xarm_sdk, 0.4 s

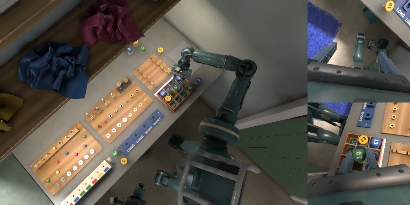R 310 -415 110, -2 71 -71, 100 3 0, 35. L 288 198 230, 0 0 -100, 0 -100 0, 110. Base. Camera 292 -33 1239, 9 -21 -97, -93 -38 0
right.set_servo_cartesian([310.2, -414.6, 109.5, 179.6, -44.9, 91.7])
right.set_gripper_position(268)
left.set_servo_cartesian([288.0, 198.2, 230.4, 179.7, 0.2, 0.0])
left.set_gripper_position(850)
base.move(0.0, 0.0, 0.0)

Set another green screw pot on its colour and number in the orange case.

right.set_servo_cartesian([266.6, -371.7, 109.5, 179.5, -45.1, 111.9])
right.set_gripper_position(223)
left.set_servo_cartesian([287.8, 198.6, 230.6, 179.7, 0.2, 0.0])
